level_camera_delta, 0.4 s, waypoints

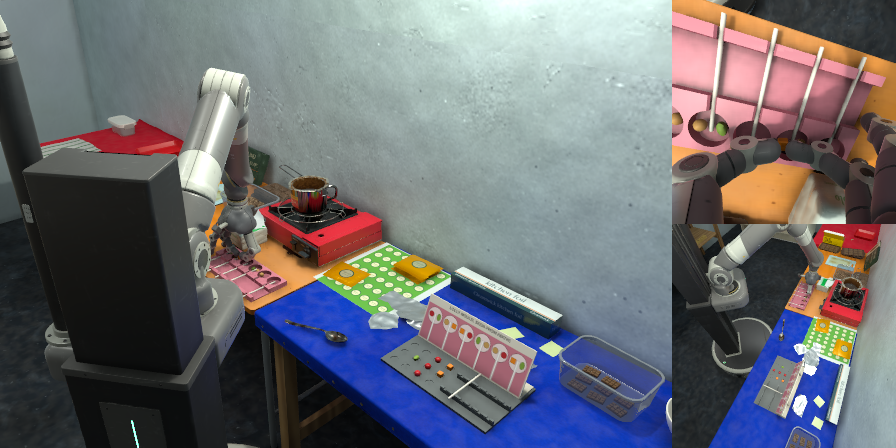R -304 895 1515, -6 100 4, -81 -7 59, 4, tips 0 -16 158, 30 95 176, 0 12 161, -30 95 176. Base. Camera 917, 0 46 89, 100 1 0

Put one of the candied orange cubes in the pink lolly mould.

R500500500500500500515t500493500i500514493m500509500r500513492 B500500500
